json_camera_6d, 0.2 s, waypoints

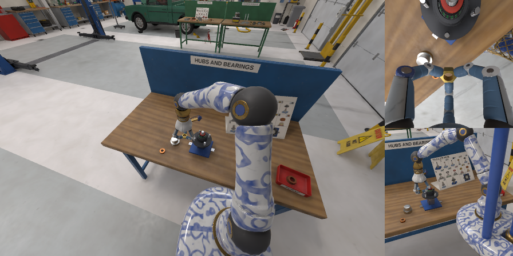R -44 52 743, 0 66 75, -11 74 -66, 22, tips 0 -19 131, 16 9 131, -16 9 132. Base. Camera 760, 0 -67 -75
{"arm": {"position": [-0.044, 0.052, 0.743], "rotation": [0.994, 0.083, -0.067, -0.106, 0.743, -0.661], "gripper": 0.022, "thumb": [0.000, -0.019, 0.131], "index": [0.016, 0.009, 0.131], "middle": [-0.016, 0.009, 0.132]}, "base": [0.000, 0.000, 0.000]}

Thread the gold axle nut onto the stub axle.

{"arm": {"position": [-0.004, 0.023, 0.741], "rotation": [0.995, 0.078, -0.067, -0.103, 0.739, -0.665], "gripper": 0.007, "thumb": [0.000, -0.003, 0.120], "index": [-0.006, -0.003, 0.112], "middle": [0.006, -0.004, 0.112]}, "base": [0.000, 0.000, 0.000]}
